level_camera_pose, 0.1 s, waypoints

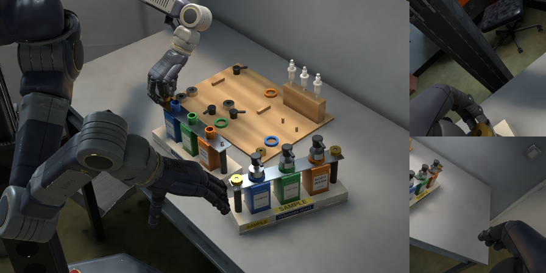R -89 776 764, 0 100 0, 92 0 38, 96, tips 15 -12 123, 21 106 124, 4 106 125, -13 107 122, -28 104 102. L -183 1015 1445, 0 100 0, 83 0 56, 20, tips 17 -30 124, 24 -65 125, 6 -65 125, -10 -40 63, -21 -39 56. Base. Camera 1160, -5 63 78, 100 7 0
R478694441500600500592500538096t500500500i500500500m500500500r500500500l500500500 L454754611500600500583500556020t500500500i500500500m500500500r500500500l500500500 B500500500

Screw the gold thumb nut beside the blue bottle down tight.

R477694441500600500593500537096 L454753611500600500600500502006t500499500i500501500m500501500r500500501l501499499 B500499500
